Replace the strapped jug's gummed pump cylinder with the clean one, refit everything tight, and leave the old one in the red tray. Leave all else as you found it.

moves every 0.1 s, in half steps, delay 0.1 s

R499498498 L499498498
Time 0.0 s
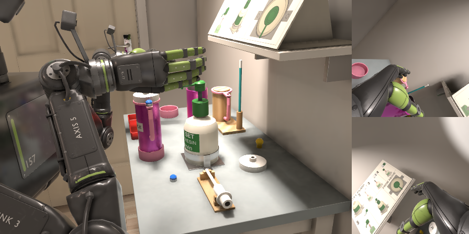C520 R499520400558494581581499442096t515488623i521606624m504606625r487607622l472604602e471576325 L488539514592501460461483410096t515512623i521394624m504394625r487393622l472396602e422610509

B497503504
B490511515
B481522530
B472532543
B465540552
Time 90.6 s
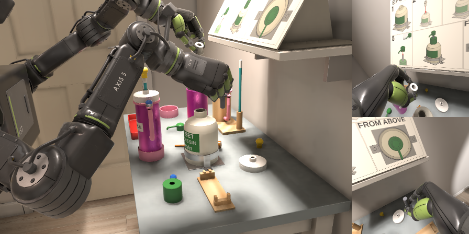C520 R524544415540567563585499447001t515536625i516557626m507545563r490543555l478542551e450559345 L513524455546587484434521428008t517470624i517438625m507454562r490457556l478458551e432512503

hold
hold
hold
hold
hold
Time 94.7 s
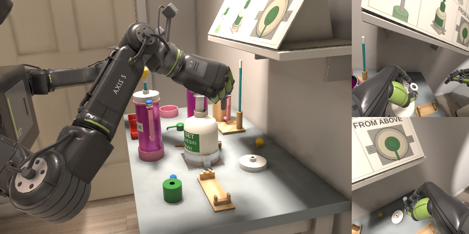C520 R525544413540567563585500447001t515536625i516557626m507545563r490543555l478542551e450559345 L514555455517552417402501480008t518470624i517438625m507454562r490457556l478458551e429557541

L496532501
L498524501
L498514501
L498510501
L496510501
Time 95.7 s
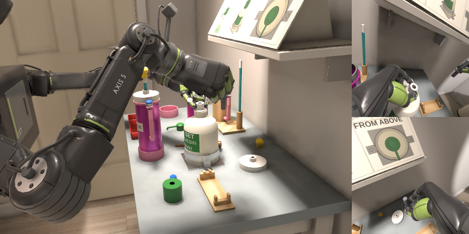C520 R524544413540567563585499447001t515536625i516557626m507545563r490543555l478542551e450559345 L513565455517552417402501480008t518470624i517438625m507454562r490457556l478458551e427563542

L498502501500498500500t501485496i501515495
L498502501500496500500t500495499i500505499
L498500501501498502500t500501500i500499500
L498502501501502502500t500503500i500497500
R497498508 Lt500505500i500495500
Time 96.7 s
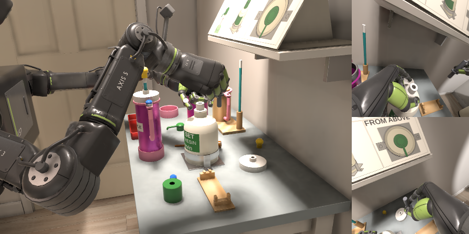C520 R522544422540567563585500447001t515536625i516557626m507545563r490543555l478542551e454559351 L513564455518553417402500478031t516484624i516422626m507455568r490459561l478460555e428563541

R470500612498502501500e534484581 L497454510m500501504r500500502l500500502
R470500606e529488585 L496458519r500500502
R474502587500502500500e521490571 L493458543500502500500m500500501r500500502
R480504566t500511496 L491456566500506500500m500500501r500500502l501500501e476484533
R488512537 L491460576500506500500r500500502e474486534
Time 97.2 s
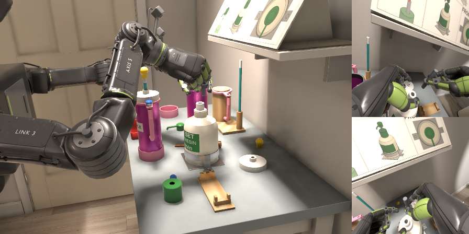C520 R516545449541567562584500445001t515536625i516557626m507545563r490543555l478542551e462555371 L513553460518553417402501479031t516485624i515422626m506456573r490459564l478460558e427557543

R495510515 L491454572499506498500e477486528
R496518501 L492474552l500501501e484494519
R497510499 L496482527500504500500
R499504498 L497492510
hold
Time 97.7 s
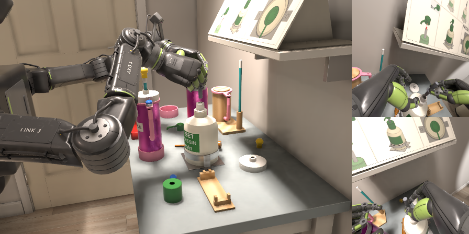C520 R514549455541567562584500445001t514536624i516557625m507545563r490543555l478542551e463557374 L511546476514553416401501484031t516485624i515422626m506456574r490459565l479461560e422554550

hold
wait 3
Rt502511497 L499498496
hold
hold
hold
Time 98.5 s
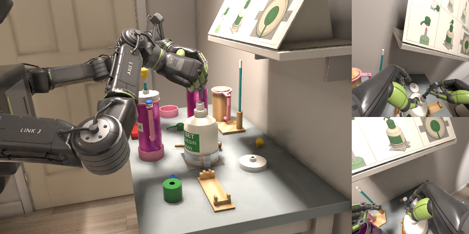C520 R514549454541567562584500445001t515536625i516557625m507545563r490543555l478542551e463557374 L511545476514553416401501484031t516485624i515422626m506456574r490459566l479461560e422554550

R497502497
R496506495501500502500
R496508495
R496508495503500501500
hold
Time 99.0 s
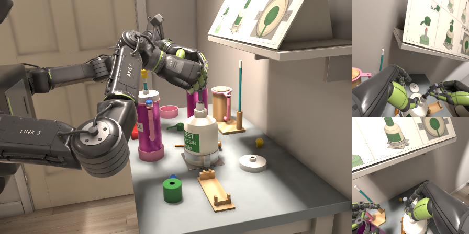C520 R514550454540567562584501445001t515536625i516557625m507545563r490543555l478542551e462558373 L511545476514553416401501484031t516485624i515422626m506456574r490459566l479461560e422554550

R497500499
hold
hold
R497498499
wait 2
R497500499
R497502499
R497504499
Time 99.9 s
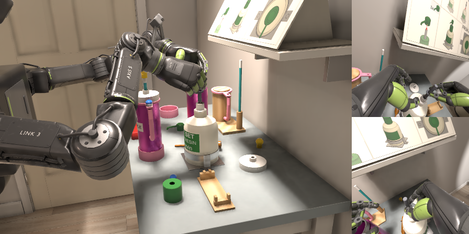C520 R514551454540567563584501445001t515536625i516557625m507545563r490543555l478542551e462558373 L511545476514553416401501484031t516485624i515422626m506456574r490459566l479461560e422554550

R497506499
R497508499
R499508498
R499508498
R497508499
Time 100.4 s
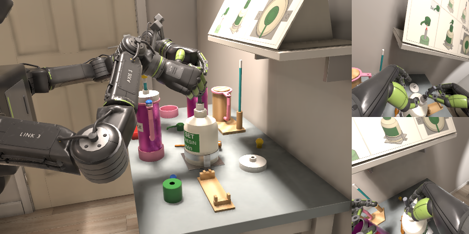C520 R514554454540567563584501445001t515536625i516557625m507545563r490543555l478542551e462560372 L511545476514553416401501484031t516485624i515422626m506456574r490459566l479461560e422554550

R498508501
R498508501
R497508499
R497508499
R497510499
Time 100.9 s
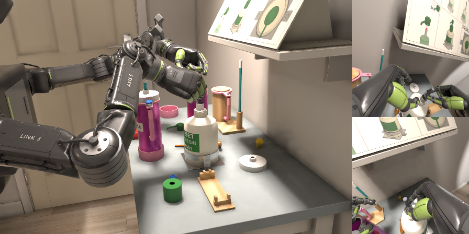C520 R514557454540567563584501445001t515536625i516557625m507545563r490543555l478542551e462562372 L511545476514553416401501484031t516485624i515422626m506456574r490459566l479461560e422554550

R497510499
R499508498
R500506500
R498504501
R497502499t503512496
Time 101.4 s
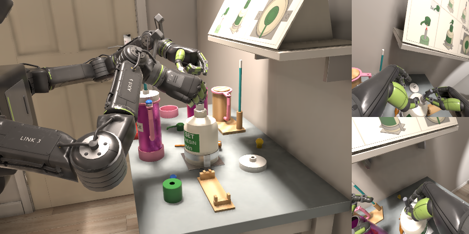C520 R514559454540567563584501445001t515536625i516557625m507545563r490543555l478542551e461564371 L511545476514553416401501484031t516485624i515422626m506456574r490459566l479461560e422554550

R497500499
hold
hold
Rt501506498i501494498 L496498500504502499500t500488500i500513500
R499498498500498500500t499500500i500499500 L492500501509506495500
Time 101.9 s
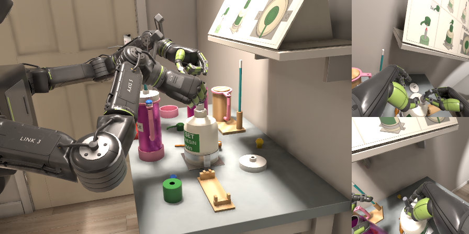C520 R514560454540567563584501445001t516536625i516557625m507545563r490543555l478542551e461564371 L511545476514553416401501484030t516485624i515422626m506456574r490459566l479461560e422554550

Rt500498500i500502500 L483502506518514486500t500489500i500509499
R497498499500502500500t500496500i499504500 L472504511528522478500t500497500i500505499
R494494496t500490500i499511500m500500502r500499502l500499501 L465504514535528474500t500497500
R493486492t500479499i499522499m500498506r500496504l501497503 L461506515539530472500t500499499
R488474481t500471500i499530500m500499504r500499505l500499504 L463506514540532471500t501487496i502513496m500500498r500500499l500499498
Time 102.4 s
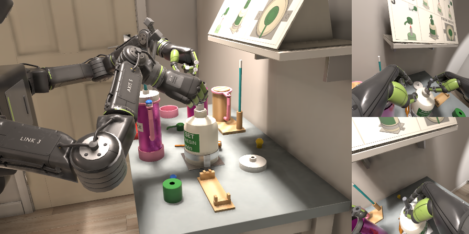C520 R513559453540567563583501445018t516524625i515569626m507545565r490542557l478541552e461563371 L504548480511571430403522507011t516472624i515436625m506456574r490459566l479461560e418554553

R483466472i500523500m499499507r500499503l500499503 L461506515542532471500t500495499i501504499m500500499r500501500l500499500
R480474465500498500500m499500506r500500506l501499505 L460506513542532471500t501487497i502511497m500500498r500500498l501499498
R479490461500494500500 L460506513540532471500t499507502i499493502m500500501r500500501l501500501
R474516439500490500500r500500504l501500504 L459508511541532473500t500498500i500503500m500501500r500500499l501500500
R469536415500486500500m500500501r500500502l500500502 L458510514541532473500t499508502i498492502m500500502r500500502l500501501
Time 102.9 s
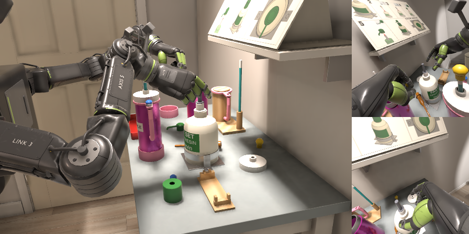C520 R509555445539567564585501447051t516502625i515592626m506544573r490540564l479539558e460562365 L495551484516588455417537542001t516465623i517442624m506456573r490460565l479460559e415554557

R463548399500482500500t499500500e428530374 L458508512542534471500r500500501
R461552393500478500500e404520363 L458508512542532471500
R459554394500478500500e386506366 L458508512540532471500
R459554394500480500500e371484376 L459510516540532471500
R459552394500480500500e355454387 L459512516540534471500
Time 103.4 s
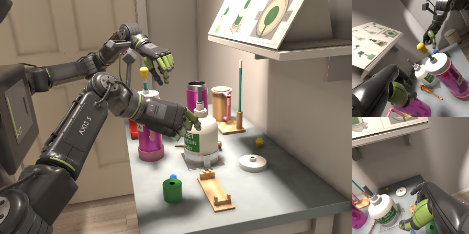C520 R497570415526567569593501464051t515501625i515592626m506544574r490540566l479539560e431567326 L484555490535593486448532579008t515470624i515437625m506456575r490460566l479461559e408553562

R464548400500480500500 L465516516537534473500
R472544421500484500500 L484530513530538473500
R481540450499490498500 L508542510521544477500e494524502
R492548484500494500500 L534556510514550480500e508534493
R501558508 L550566507508554482500
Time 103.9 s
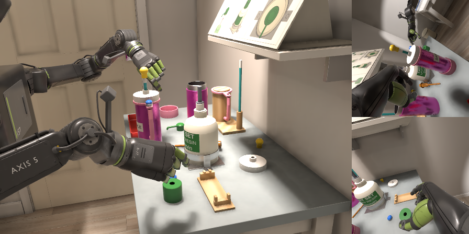C520 R490582398518567572597500476051t515501625i515592626m506544574r490540566l479539560e407554313 L482562493552585493483519597008t515470624i515437625m506456575r490460566l479461559e405556564

R506560521 L554570501505550485500
R506554521 L548568496504544488500
R501538515 L535564486503530490500
R498520507 L525560475502514493500
R497504503499500498500 L516556470501504497500
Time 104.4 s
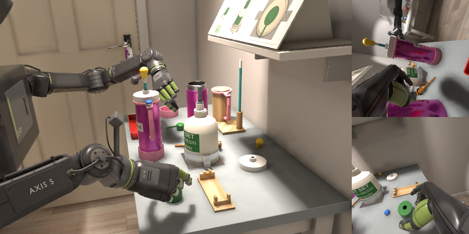C520 R492595402517567572597501477051t515501625i515592626m506544574r490540566l479539560e411559314 L495580490555579475521516596008t515470624i515437625m506456575r490460566l479461559e413568556

L514556469
L513554472
L511548474e506516487
L507532484e506512489
L503514490e504506494
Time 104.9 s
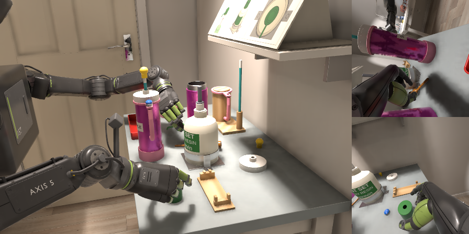C520 R492595402517567572597500477051t515501625i515592626m506544574r490540566l479539560e411560314 L499594482555579475522515596008t515470624i515437625m506456575r490460566l479461559e416574551

hold
L498498501
hold
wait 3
R499498503 L497498503
hold
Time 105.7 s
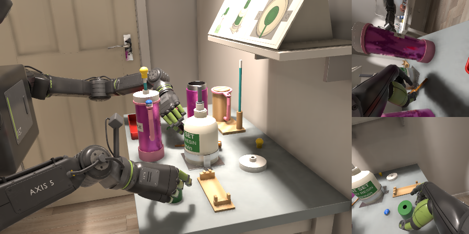C520 R492596402517567572597500477051t515501625i515592626m506544574r490540566l479539560e411560314 L500595482556579475522515596008t515470624i515437625m506456575r490460566l479461559e416575550

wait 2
L500500500
L501502497
L503510490
L506516483499502498500
L508522477
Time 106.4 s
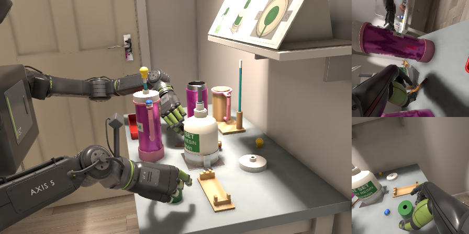C520 R492596403517567572597500477051t515501625i515592626m506544574r490540566l479539560e411560314 L500596481556579475522515596008t515470624i515437625m506456575r490460566l479461559e417576550

L508522477
L504518483
L502514489
L500514496
L498514501
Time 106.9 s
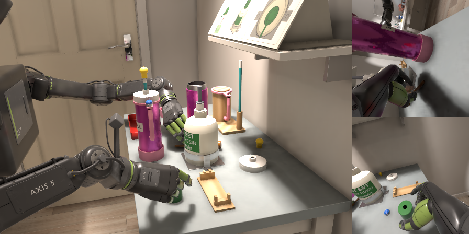C520 R492596403517567572597500477051t515501625i515592626m506544574r490540566l479539560e411560314 L502602476556579474523516596008t515470624i515437625m506456575r490460566l479461559e419579546

L496512501
L498508501
hold
hold
hold
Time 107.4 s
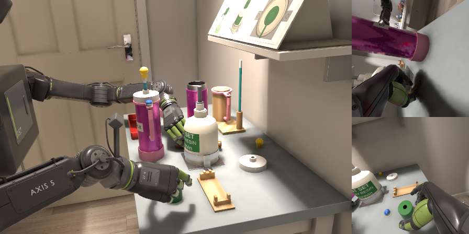C520 R492596403517567572597500477051t515501625i515592626m506544574r490540566l479539560e411560314 L502605475556579474523516596008t515470624i515437625m506456575r490460566l479461559e419580545

L498498501504500499500t500496501i500503501
L500498500506500498500
L503500501506500498500t500496500i500504500
L502500499506500498500t500494500i501506500
Lt500494500i501506500
L498498501i501506500
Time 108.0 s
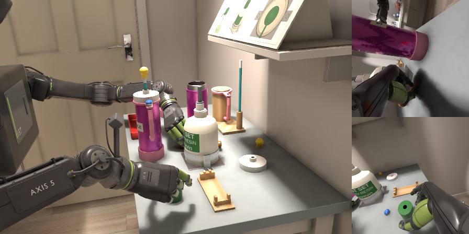C520 R492596403517567572597500477051t515501625i515592626m506544574r490540566l479539560e411560314 L503605475557579478523511597001t515465625i516441626m506456575r490460566l479461559e419579545

Lt500498499i500503499
Lt501494497i501507497m500500499r500500499
Lt502490496i502511496m500500497r500500497l501500498
Lt502487496i502512496
L498494501m500500497r500500497l501500497
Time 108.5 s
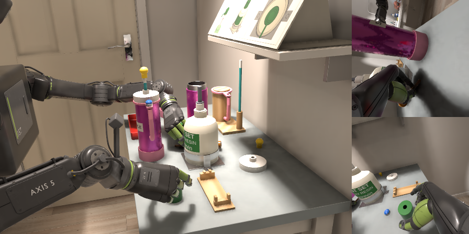C520 R492596403517567572597500477051t515501625i515592626m506544574r490540566l479539560e411560314 L503605475557579478523511597000t515463624i516445625m506456573r490460565l479461559e420579545

L498492501m500500497r500500497
L498486501t501489496m500500497l501500497
L498482501m500500497r500500497
L498482501
L499488503m500500497r500499497l500500498
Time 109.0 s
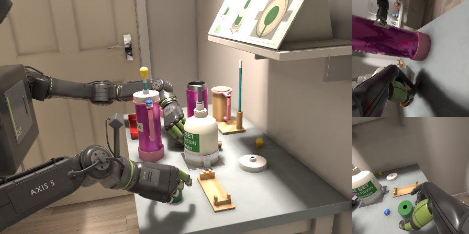C520 R492596403517567572597500477051t515501625i515592626m506544574r490540566l479539560e411560314 L503603475557579478523511597000t515462624i516445626m506456569r490460561l480461555e420578545

L499492503
hold
Lm500500497r499499498l500499499
hold
hold
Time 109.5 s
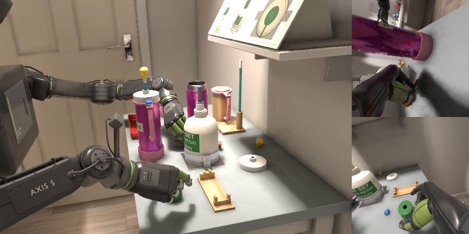C520 R492596403517567572597500477051t515501625i515592626m506544574r490540566l479539560e411560314 L503602476557579478523511597000t515462624i516445626m506456565r490459558l479461553e420578545

L496496501m500499499r500499499l500499499
L495492504
L495484508
L492474512
L491468514
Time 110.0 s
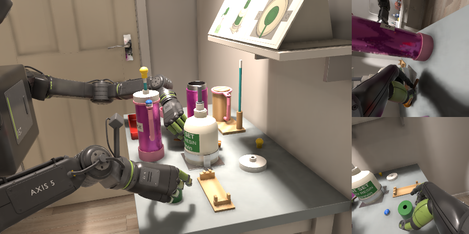C520 R492596403517567572597500477051t515501625i515592626m506544574r490540566l479539560e411560314 L503600476557579478523511597000t515462624i516445626m507455563r490458556l478459551e420577546

L489464517
L492462518t501493498i501507497r500499499l500499500e497474514
L492462518t501492497i501508496e496478512
L491468514t500499502i500501501m500501511r500502510l501502508e497484510
L492484507t500499501
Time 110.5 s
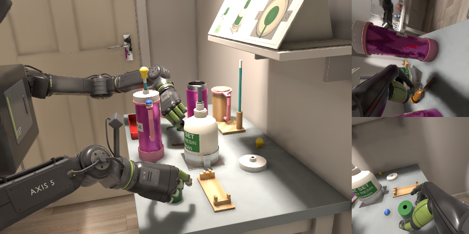C520 R492596403517567572597500477051t515501625i515592626m506544574r490540566l479539560e411560314 L501591480557579478523510597000t515459623i517449624m507455563r490457556l478458551e419572549

Lt500498501
Lt501494498i501507498r500500502
Lt501494498m500500498r500500499l500500499
Lr500500497l500499498
Lm500500497
Lm500500498r500499498l500499498
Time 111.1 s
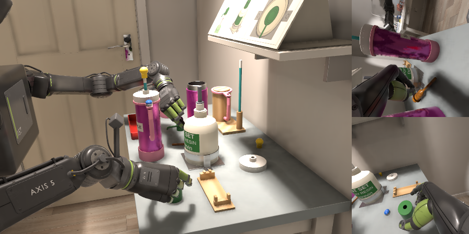C520 R492596403517567572597500477051t515501625i515592626m506544574r490540566l479539560e411560314 L500590481557579478523510597000t515460625i517449626m507456572r490460564l479461558e418571550

Li501505498m500500498r500499498
Lt501495498i501504498m500500498
Lt501496498i501503499
Lt500497499i500498500m500500501r500500501l501501501
Lt500496499i500499500m500501503r500501503l501501502
Lt500495499
Lt501496499i500499500m500500502
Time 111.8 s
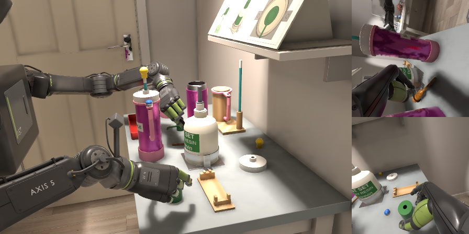C520 R492596403517567572597500477051t515501625i515592626m506544574r490540566l479539560e411560314 L500590481557579478523510597000t514461625i517450625m507457572r490460564l479461558e418571550

Li500498500m500500502r500500501l500500501
hold
Lt500496499r500500501l500500501
hold
Lt500497499
hold
hold
Lt500496499
hold
hold
hold
hold
hold
Lt500497499i500498500
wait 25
L498500501
L499504498t500501499i499494501
L502514495502500499500t500508499i498487501
L505524492504498499500t500511500i497481502m500500501r500500501
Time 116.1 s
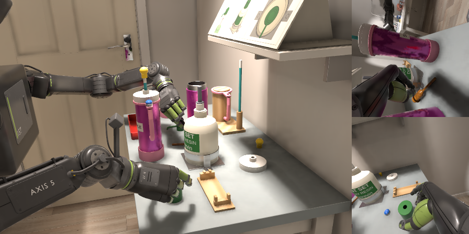C520 R492596403517567572597500477051t515501625i515592626m506544574r490540566l479539560e411560314 L500591481557579478523510597000t514462624i517449626m507457573r490460565l479461559e418572550

L508534488i498487499
L510536487503498497500i499494499
L509530490t501501500
L505524492
L502520495502500499500
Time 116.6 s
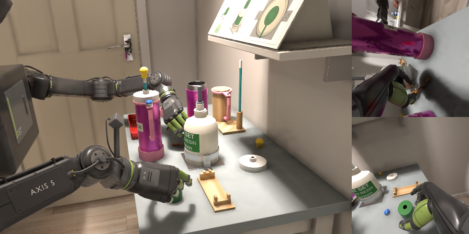C520 R492596403517567572597500477051t515501625i515592626m506544574r490540566l479539560e411560314 L503600477559579481522508597012t515472624i515434626m507457574r490460566l479461559e420576547

L500516500t500499500
L498516501
L496516501
L496512501
L498506501
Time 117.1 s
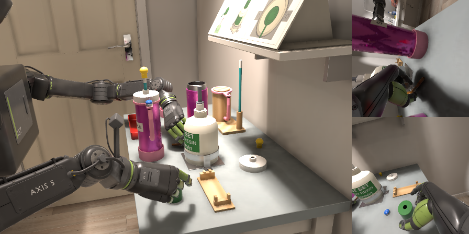C520 R492596403517567572597500477051t515501625i515592626m506544574r490540566l479539560e411560314 L504604477559579482521507597011t515471624i515434626m507457574r490460566l479461559e419578546

L498502501
hold
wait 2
Lt500495500i500504500
L499496503
Lt500495500i500505500
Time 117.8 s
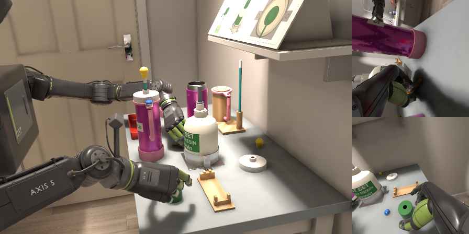C520 R492596403517567572597500477051t515501625i515592626m506544574r490540566l479539560e411560314 L504605477559579482521507597010t515470624i515435626m507457574r490460566l479461559e419578546

Lt500495500i501505500
Lt500496500i501505500
Lt500495500i501505500
L498498501t500495500i500505500
Lt500498500i500502500
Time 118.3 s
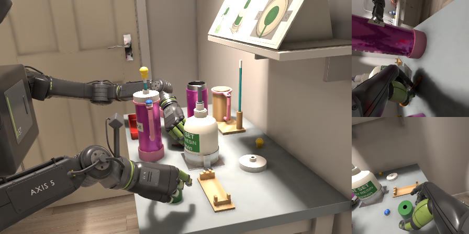C520 R492596403517567572597500477051t515501625i515592626m506544574r490540566l479539560e411560314 L504605477559579482521507597000t515463625i516442626m507457574r490460566l479461559e419578546

Lt501496498i501505498m500500499r500500499
Lt501492496i502510496m500500497r500500497l500500498
hold
L498496501t501491497i501509497m500500497r500500497l501500497
L496494501m500500497r500500497
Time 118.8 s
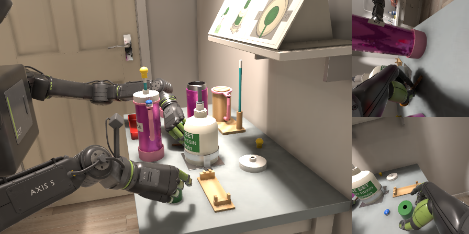C520 R492596403517567572597500477051t515501625i515592626m506544574r490540566l479539560e411560314 L504605477559579482521507597000t515462624i516444625m507457572r490460564l479461558e419578546

L495494504m500500497r500500497l501499498
L488496509m500500497r500500497l500500498
L479496512499504498500
L468496517499506498500m500500497r500500497l500500498
L462498519500506500500
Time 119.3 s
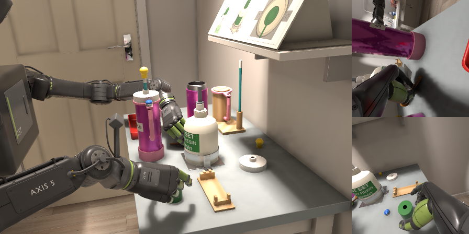C520 R492596403517567572597500477051t515501625i515592626m506544574r490540566l479539560e411560314 L502604479559578481522507597000t515462624i516444625m507457568r491460560l479461554e418578548

L459500522501506502500m500500497r500499498l500499498
L460498524498506501500e470496529
L459498522498506501500
L459498522500506500500m500499498r499499499l500499499
L463498521500506500500
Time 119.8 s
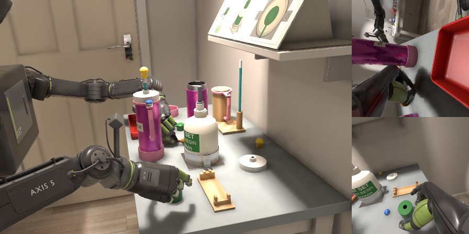C520 R492596403517567572597500477051t515501625i515592626m506544574r490540566l479539560e411560314 L492604484558578477528507596000t515462624i516444625m507456565r491459557l479460552e410578555

R498498501 L469498519500506500500
L479498512r500499499l500499499
L490500506
L494498502
hold
